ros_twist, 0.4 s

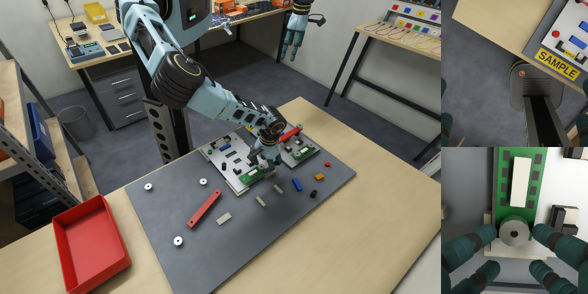R 485 -213 64, 3 7 -100, -91 41 0, 29, tips 18 -23 131, 19 23 131, -19 21 131, -19 -21 131. L 436 183 315, 0 0 -100, 0 -100 0, 112, tips 19 66 131, 19 -66 131, -19 -66 131, -19 66 131. Base. Camera 550 -733 716, -29 60 -75, 91 42 -1

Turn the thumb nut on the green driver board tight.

right_twist: {linear: {x: -0.008, y: 0.002, z: -0.002}, angular: {x: 0.02, y: 0.01, z: 0.47}}
right_gripper: {position: 0.018}
right_thumb: {thumb_x: 0.000, thumb_y: 0.010, thumb_z: -0.002}
right_index: {index_x: 0.000, index_y: -0.018, index_z: 0.000}
right_middle: {middle_x: 0.000, middle_y: -0.019, middle_z: 0.001}
right_ring: {ring_x: 0.000, ring_y: 0.016, ring_z: 0.001}
left_twist: {linear: {x: 0.000, y: 0.000, z: 0.000}, angular: {x: 0.00, y: 0.00, z: 0.00}}
left_gripper: {position: 0.112}
left_thumb: {thumb_x: 0.000, thumb_y: 0.000, thumb_z: 0.000}
left_index: {index_x: 0.000, index_y: 0.000, index_z: 0.000}
left_middle: {middle_x: 0.000, middle_y: 0.000, middle_z: 0.000}
left_ring: {ring_x: 0.000, ring_y: 0.000, ring_z: 0.000}
cmd_vel: {linear: {x: 0.000, y: 0.000}, angular: {z: 0.000}}
